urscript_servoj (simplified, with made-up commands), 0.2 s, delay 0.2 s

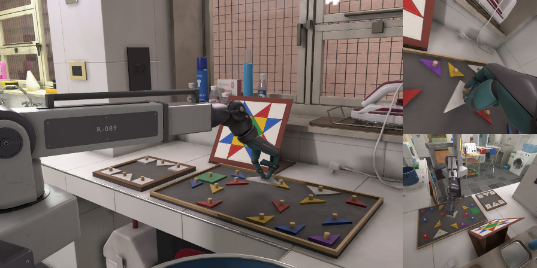R joints 27 87 123 -21 -56 36, 661 -356 938, 0 0 -100, 56 -83 0, 3, tips 15 39 121, 23 63 123, 6 51 122, -8 30 71, -17 31 63. Torso joints 665. Base. Camera -388 -659 1307, 87 44 -21, 44 -90 -3
servoj([0.4688, 1.5245, 0.123, -0.3649, -0.9738, 0.6290])
rq_move(248)
set_thumb([0.015, 0.039, 0.121])
set_index([0.023, 0.063, 0.123])
set_middle([0.006, 0.051, 0.122])
set_ring([-0.008, 0.030, 0.071])
set_little([-0.017, 0.031, 0.063])
set_torso([0.665])
set_base([0.000, 0.000, 0.0000])

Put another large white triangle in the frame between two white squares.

servoj([0.4089, 1.5258, 0.088, -0.2302, -0.9111, 0.3820])
rq_move(255)
set_thumb([0.015, 0.042, 0.120])
set_index([0.023, 0.061, 0.122])
set_ring([-0.008, 0.030, 0.070])
set_little([-0.017, 0.031, 0.064])
set_base([0.000, 0.000, -0.0001])
